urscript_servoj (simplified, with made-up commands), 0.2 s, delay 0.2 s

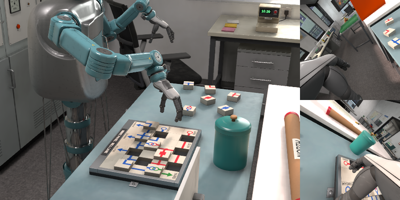R joints 79 51 -94 113 41 -92 110, 472 -289 79, -1 0 -100, 72 -69 0, 83, tips 15 -2 125, 21 95 125, 4 95 125. L joints -1 50 27 135 47 -101 31, 361 421 182, 0 0 -100, -97 -26 0, 96, tips 15 12 123, 21 -106 124, 4 -106 125. Torso joints 433. Base. Camera 579 -1830 789, -11 91 -39, 99 12 1
right: servoj([1.3743, 0.8975, -1.6487, 1.9764, 0.7130, -1.6041, 1.9210])
right: rq_move(36)
right: set_thumb([0.015, -0.002, 0.125])
right: set_index([0.021, 0.095, 0.125])
right: set_middle([0.004, 0.095, 0.125])
left: servoj([-0.0161, 0.8790, 0.4678, 2.3544, 0.8170, -1.7587, 0.5343])
left: rq_move(0)
left: set_thumb([0.015, 0.012, 0.123])
left: set_index([0.021, -0.106, 0.124])
left: set_middle([0.004, -0.106, 0.125])
set_torso([0.433])
set_base([0.000, 0.000, 0.0000])

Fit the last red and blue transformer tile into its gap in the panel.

right: servoj([1.3831, 0.6558, -1.6390, 1.8350, 0.6908, -1.5149, 1.7502])
right: rq_move(35)
right: set_thumb([0.015, -0.003, 0.125])
right: set_index([0.021, 0.096, 0.125])
left: servoj([-0.0162, 0.8787, 0.4690, 2.3540, 0.8181, -1.7583, 0.5335])
set_base([0.000, 0.000, -0.0003])
